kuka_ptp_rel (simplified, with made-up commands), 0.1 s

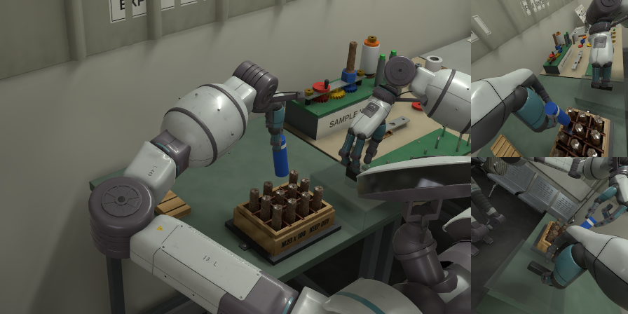R joints 112 77 -59 106 125 -85 -58, 618 -374 141, 0 5 -100, 1 100 5, 36, tips 21 30 154, 34 86 155, 9 86 155. L joints 142 26 -82 102 90 -62 37, 714 -152 244, -8 -15 -98, -70 71 -5, 17, tips 21 -31 153, 23 -82 155, 9 -55 78. Torso joints 245. Base. Camera -321 857 1126, 64 -54 -55, -63 -78 3

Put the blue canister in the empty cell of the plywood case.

R: GRIP(35.9)
L: PTP_REL {A1 -0.06, A2 -0.26, A3 -0.18, A4 -0.36, A5 0.05, A6 -0.32, A7 -0.29}
L: GRIP(1.9)
